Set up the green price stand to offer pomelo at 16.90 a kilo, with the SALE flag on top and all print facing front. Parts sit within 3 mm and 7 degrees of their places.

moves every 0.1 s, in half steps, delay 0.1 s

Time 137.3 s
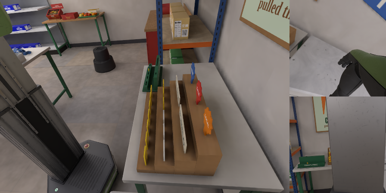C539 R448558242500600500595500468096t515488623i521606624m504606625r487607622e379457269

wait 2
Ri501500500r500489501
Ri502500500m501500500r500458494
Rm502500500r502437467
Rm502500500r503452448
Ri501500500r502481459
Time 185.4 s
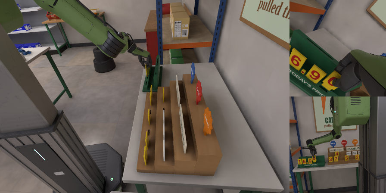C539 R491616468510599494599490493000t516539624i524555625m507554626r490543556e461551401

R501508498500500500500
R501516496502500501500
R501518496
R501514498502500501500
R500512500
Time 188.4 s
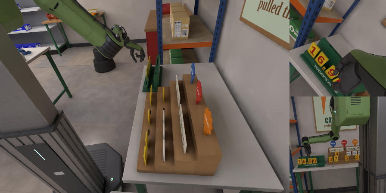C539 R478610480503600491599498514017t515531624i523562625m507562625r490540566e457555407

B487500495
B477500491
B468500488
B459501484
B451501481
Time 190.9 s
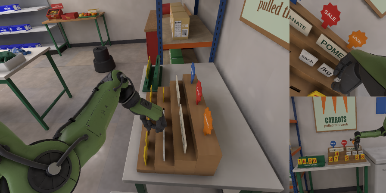C539 R497610337500599490599498484017t515531624i523563625m507562625r490540566e455555273

hold
hold
hold
R524502513496496501500
R545504522492492502500
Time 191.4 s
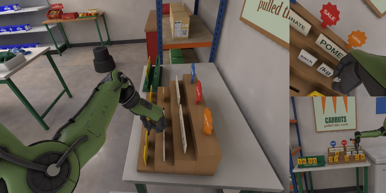C539 R498610337500599490599498484017t515531624i523562625m507562625r490540566e455555274

R546518522496490501500
R539536515502492501500
R522542505508496500500
R506536499510498500500t500504500i500498501m500495500
R499524496508500500500t500505500i500497501
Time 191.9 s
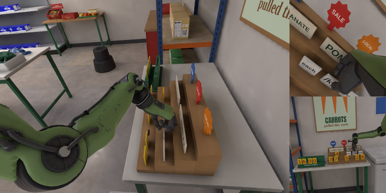C539 R507619341499600491600500491015t515532624i523562625m507561625r490540566e455555279

R498510499t500505500i500495500m500494500
Rt500504500i500494500m499494500
R500498500t500504500i500494500m499494500
R500486502498500499500t500504500i500494500m500495500
R501472504494500499500t500502499i500498499m500498499
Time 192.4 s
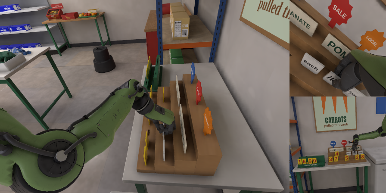C539 R507619341499600492600500491003t515537625i524555626m506554627r490540566e455555279

R499456506491500498500t500508497i499497498m500497497r500500499
R501446506487502499500t501513495i499496497m499495496r500500497
R508430498483508498500t501513495i499495498m499494497
R515420486479516499500t501512496i499494498r500500497
R520436472479526499500m500493497r500500497
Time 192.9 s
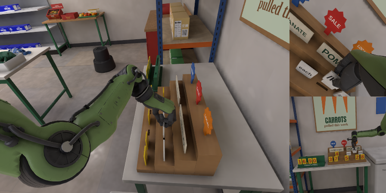C539 R508605341500598481599497486000t515539624i524555625m506554625r490540563e459551283

R522460464484530500500
R520478462487528499500r500500497
R515490468491524498500
R509496479495514497500r500501497
hold
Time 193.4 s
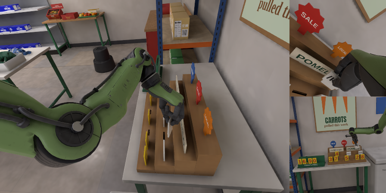C539 R513597332495595470593494464000t515538624i524554625m507553625r490540559e463548287

hold
Rr500501499
hold
B506500505
Rr500501499 B517500512
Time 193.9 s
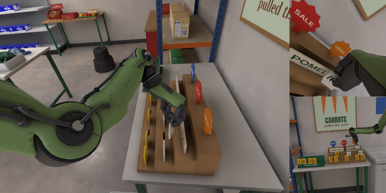C539 R513597332495595470593493464000t515538624i524554625m507553625r490542556e463548288

B530501521
R499502513 B540501529
B549501534
B556502539
R498498500500500500500 B561502544
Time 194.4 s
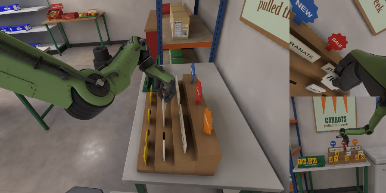C539 R509597373499595470596493475000t515538624i524554625m507553625r490543556e464548323

B564503545
B564503545
B561502543
B556502538
B549502536
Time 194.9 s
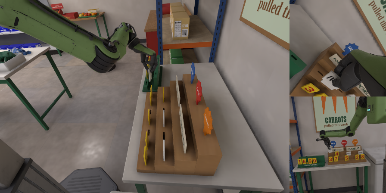C539 R492597436504595470599493493000t515538624i524554625m507553625r490543555e458548373

R501498494 B540501530
B530501520
B518501512
R502498493 B507500505
hold
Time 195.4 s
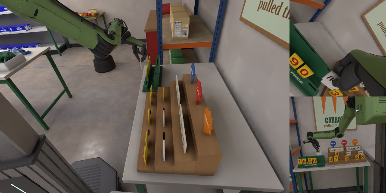C539 R485597454506595470600493498000t515538624i524554625m507553625r490543555e454548394

hold
hold
hold
hold
hold
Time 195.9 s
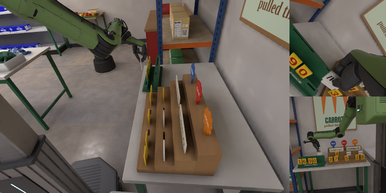C539 R485597454506595470600493498000t515538624i524554625m507553625r490543555e454548394

hold
Rt502512496
hold
R502506500502502500500
R511528495509506496500
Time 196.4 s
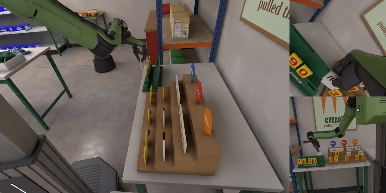C539 R486597454506595471600493497000t516538624i524554625m507553625r490543555e454548394

R520554489517508494500
R517576486520506497500
R508586484521504501500
R501570487515502502500
R500542492511500501500
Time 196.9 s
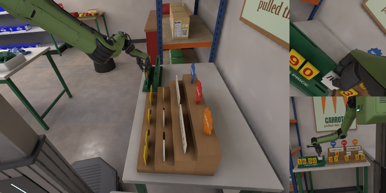C539 R489616451506599486599493491000t516538624i524554625m507553625r490543555e452552388

R499518496
hold
hold
R500500500
R500508500500498502500
R502516500502496501500
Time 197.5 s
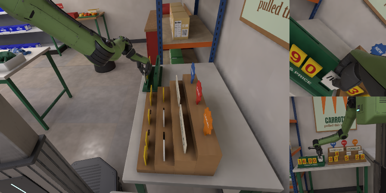C539 R489619450506599489599493491000t516538624i524554625m507553625r490543555e451553386

R501516498
R500514498502500501500
R500514498502500501500
R500514498502500501500
hold
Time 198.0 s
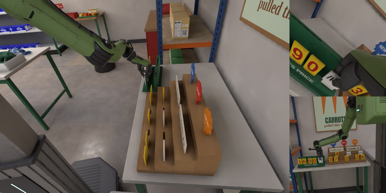C539 R489623450504599491600495493000t516538624i524554625m507553625r490543555e450553386

R500502500502500500500
hold
R500500500
hold
R500506500
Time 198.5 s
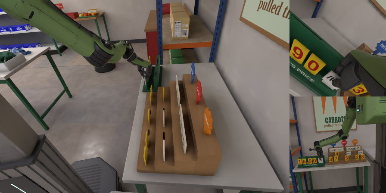C539 R489624450504600492600495493000t516538624i524554625m507553625r490543555e450553385

R500510498500500502500t501509497i499496499m499495497
R500512498t500503499i500499499m500498499
R501510498502500501500t500499500i500501500m500501500
R500506500t500498500i500502500m500502500
R500498500500500500500t500497500i500503500m500503500
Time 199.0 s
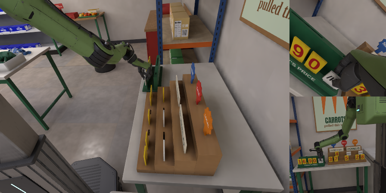C539 R490626450503600493600496493003t516537624i524555625m507555626r490543555e450554386

R498480500496500499500t500496500i500504500m500504500
R499460502491500496500t500495500i500506500m500507500r500498505
R502438508484500496500m500506500r500497506
R502420516479498497500r500498506
R499414531480492501500r500500505
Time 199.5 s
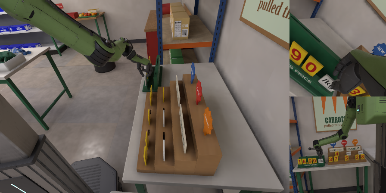C539 R490614451506598482600493494017t515531624i524562625m507563625r490540561e452551389

R497416548483486504500r500500504
R495436565492478508500r500500503
R494456576502472508500
R494474569508474506500
R495486555509480504500
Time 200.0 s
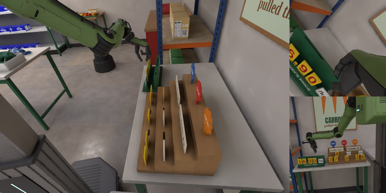C539 R489598468505597478599498514017t516531624i524563625m507563625r490540566e452547400

R497496532
R499500511502496501500
hold
hold
hold
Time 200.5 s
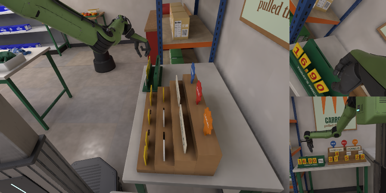C539 R488598472505598481598499519017t516531624i524563625m507563625r490540566e451546402

B494500496
B484500489
B473500481
R501496489 B462501474
R501496489 B453501468
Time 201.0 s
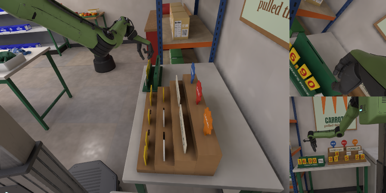C539 R496598455504598480599499514017t516531624i524563625m507563625r490540566e455546386

B446502463
R500498498 B440502460
B436503458
B434503457
B435503456
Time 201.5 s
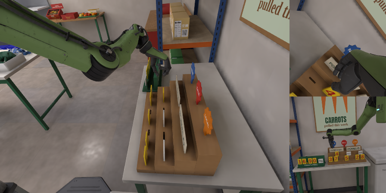C539 R514598399501598480600499499017t516531624i524563625m507563625r490540566e463546338

R498498499500500500500 B437502459
B442502462
B448502465
B455502470
B465501477
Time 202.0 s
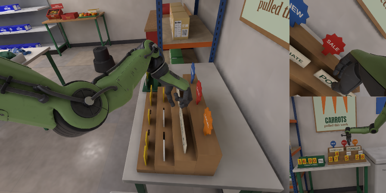C539 R522598345498598480599499484017t516531624i524563625m507563625r490540566e463546293

B476501485
R500502508 B486501492
hold
hold
hold
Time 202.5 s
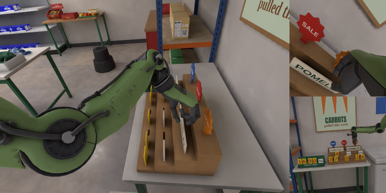C539 R523598334497598481598499482017t516531624i524563625m507563625r490540566e462546283

hold
hold
hold
R498500500
hold
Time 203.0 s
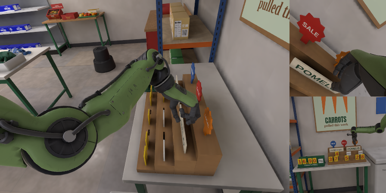C539 R523598334497598480598499481017t516531624i524563625m507563625r490540566e462546283

hold
hold
R504502517504494499500 B500500500
R509510535510486500500
R509532535512486499500
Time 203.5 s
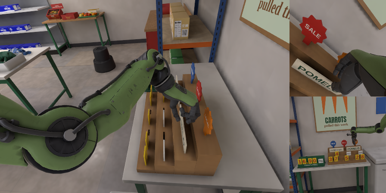C539 R524600339499599485599499488017t516531624i524563625m507563625r490540566e462547284

R506552523514490499500
R503552512512496499500
R500540502508498500500t499503500i500496500m500495500
R500522500506500499500t499504500i500495500
R500510498t500504500i500495500m500494500
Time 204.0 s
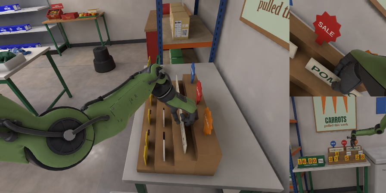C539 R525610341499600493600500490010t515534624i524559625m507559626r490540566e459549285

R498504500t500504500i500495500m500494500
Rt500504500i500495500m500494500
R500500500500500500500t500504500i500494500m500494500
R500496500t500501500i499499500m500498499
R500486502498500500500t501506498i499498499m499497498r500500499
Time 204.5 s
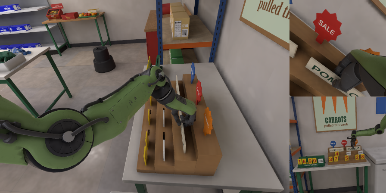C539 R525610341499600493600500490003t515536625i524553626m507553626r490540566e459549285

R500472502496500499500t501512496i498496498m499495497r500500497
R499460504494500499500t501513495i499495497m499494496
R496452501492502500500t501513495i499494497m500492496r500500497
R484440494492510500500r500500497
R469436483492516500500t501512496m499493497
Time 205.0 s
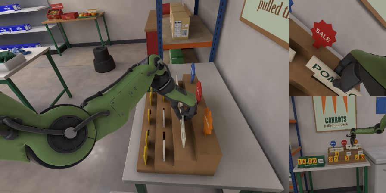C539 R523599341499599488599499487000t515538624i524553625m507553625r490540562e461547285

R463456474494520499500i498494498r500500497
R462480470496522499500
R477494481r500501497
R492498494
R500500500500502500500
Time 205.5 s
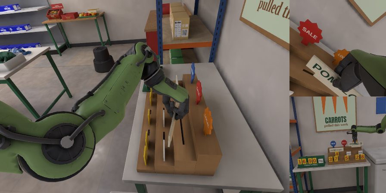C539 R516593335498599485597498475000t515538624i523554625m506553626r490541557e461548281

Rr500501499
hold
hold
Rr500501499 B504500501
B512500504
B521500506
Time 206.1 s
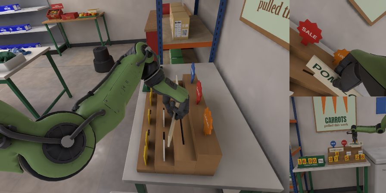C539 R516592338498599485597498475000t515538624i523554625m506553626r490543556e462548284

B529500507
B537500509
B544500512
B550500515
B555501517
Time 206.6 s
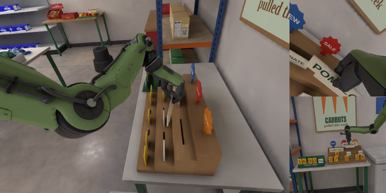C539 R517593362499599485598498478000t515538624i523554625m506553626r490543556e465548310

B560501520
B564501520
R497500505 B567501520
B569501522
B570501522
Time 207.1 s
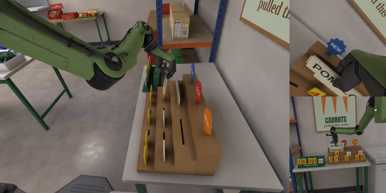C539 R516593409500599485599498486000t515538624i523554625m506553626r490543556e468548353

B569501522
B568501522
R500498498 B565502522
Rt500512496i499494498 B562501520
B558501517
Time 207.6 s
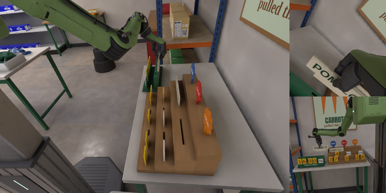C539 R510593463501599485600498495000t515538624i523553625m506553626r490543556e468548398

B553501516
B546501515
B539501512
R499498496 B532501510
B525500507
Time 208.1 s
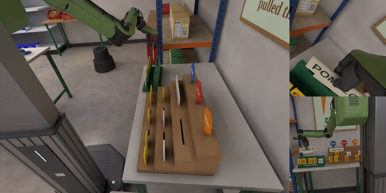C539 R504593492502599485600498500000t515538624i524553625m506553626r490543556e465548427

B516500503
B507500502
hold
hold
hold
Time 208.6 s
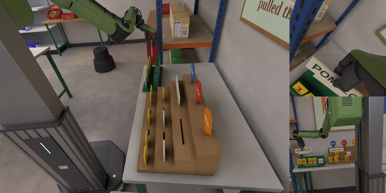C539 R503593499502599485600498501000t514538624i524553625m506553626r490543556e465548432

hold
hold
hold
hold
R519502483498506499500
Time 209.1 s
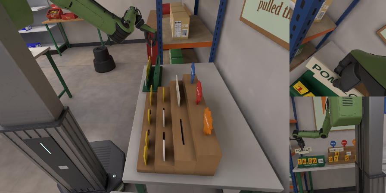C539 R503593499502599485600498501000t514538624i524553625m506553626r490543556e465548432

R536508469495514495500
R538522464495516495500
R533534467497512497500
R521532478501508498500
R508524490
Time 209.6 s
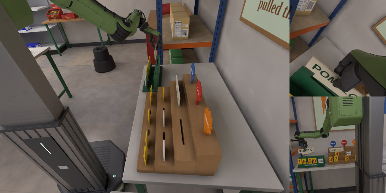C539 R511599492504598482599495491000t514538624i524553625m506553626r490543556e467547430

R499512496
R498504499
hold
hold
R500508500502500500500
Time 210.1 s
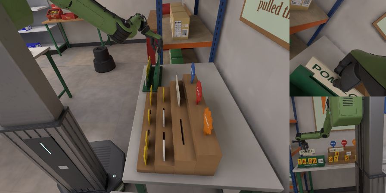C539 R512601491504598483599495490000t514538624i524553625m506553626r490543556e466547430

R501518498504500499500
R500520498504500499500
R500516498
R500510500502500500500
R500508500502500500500
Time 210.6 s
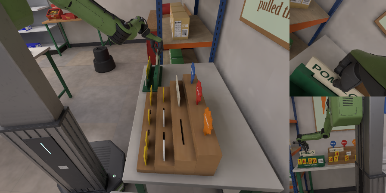C539 R512606491504599485599495490000t514538624i524553625m506553626r490543556e466548428

R499506504502500501500
R500506508504500501500
R500508508
R501512506504500501500
R500510502
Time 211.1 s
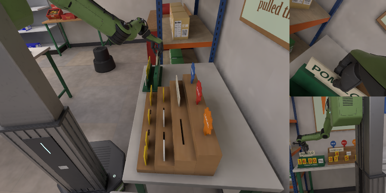C539 R512608492503599489599496489000t514538624i524553625m506553626r490543556e465549429

hold
hold
hold
R500502498505500497500
R499506496509500496500t500509497i499496498m500494497
R497506495511500495500t500503499i500499499m500498499
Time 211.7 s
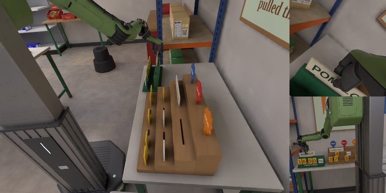C539 R512609492504600491599495489000t514538624i524553625m506553626r490543556e465549427

R497504495509500496500t500499500i500501500m500501500
Rt500498500i500502500m500502500
R498498500t500497500i500503500m500503500
R498482500496502499500t500496500i500504500m500504500
R499462502491502498500t501495500i500507500m500508500r500498504
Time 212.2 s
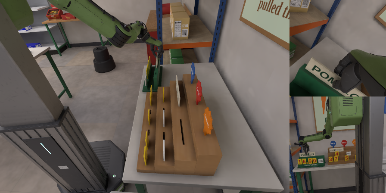C539 R512608491507600495599493489008t514533624i524557625m506556626r490543556e466549424

R501438504487500497500t501498500r500497506
R504420507485500498500t501499500r500498508
R505410513485500499500
R509406518485496499500r500500504
R517410527488492503500
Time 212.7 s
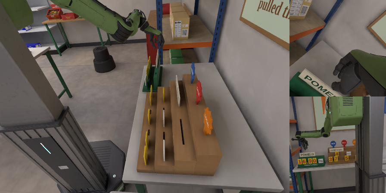C539 R513587494508598483599490491017t515531624i524562625m506563626r490540565e470543431

R523418536491488506500
R531444542496484507500
R531472542499484506500
R517490527501490504500
hold
